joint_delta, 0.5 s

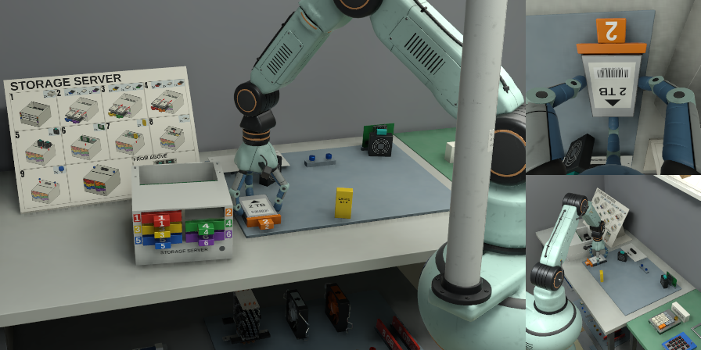R joints -12 44 95 -2 37 -20, 518 116 28, -1 0 -100, 83 55 -1, 80, tips 0 -50 146, 41 24 147, -40 24 146. Torso joints 317. Base. Camera -543 1053 763, 67 -61 -43, -66 -75 2

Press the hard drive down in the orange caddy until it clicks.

R499493502497505503506t500499500i503502500m496502500 B500500500
